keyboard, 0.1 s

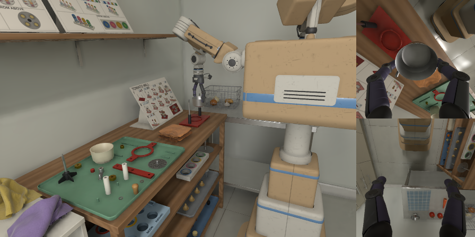R 607 190 1122, 0 100 0, -88 0 47, 126, tips 0 -74 146, 0 74 147. L 109 334 1317, 0 100 -2, 38 -1 -92, 79, tips 0 50 146, 0 -45 146. Base. Camera 518, -2 33 94, 100 5 0

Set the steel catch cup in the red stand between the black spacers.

L> d11 f11 w16 x15
